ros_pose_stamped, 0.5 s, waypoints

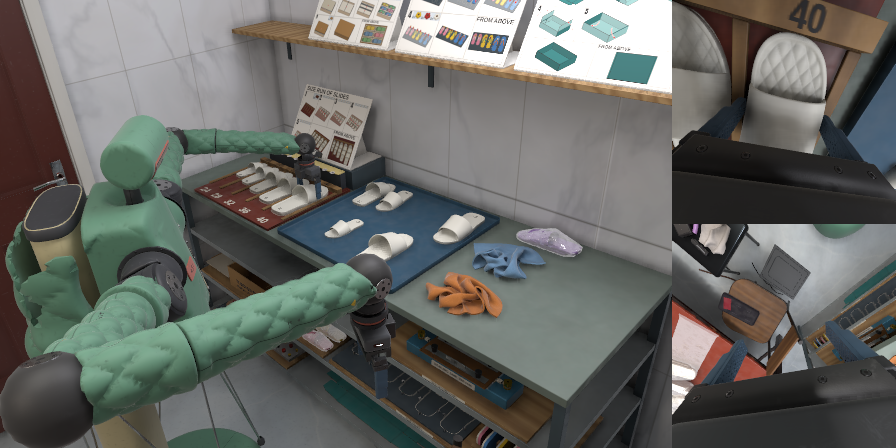R 491 -552 275, 0 0 -100, 0 100 0, 110. L 597 732 39, 0 0 -100, 48 -87 0, 101. Base. Camera 296 -1325 1043, 17 86 -49, 97 -23 -8
right_pose: {position: {x: 0.4910, y: -0.5518, z: 0.2754}, orientation: {x: 0.000, y: -1.000, z: 0.000, w: 0.001}}
right_gripper: {position: 0.1100}
left_pose: {position: {x: 0.5974, y: 0.7318, z: 0.0386}, orientation: {x: -0.968, y: -0.250, z: 0.001, w: 0.001}}
left_gripper: {position: 0.1012}
base: {forward: 0.0000, left: 0.0000, turn_left: 0.000}

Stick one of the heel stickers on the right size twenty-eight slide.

right_pose: {position: {x: 0.4908, y: -0.5519, z: 0.2755}, orientation: {x: 0.000, y: -1.000, z: -0.001, w: 0.001}}
left_pose: {position: {x: 0.5972, y: 0.7314, z: 0.0462}, orientation: {x: -0.968, y: -0.251, z: 0.002, w: 0.001}}
left_gripper: {position: 0.1100}
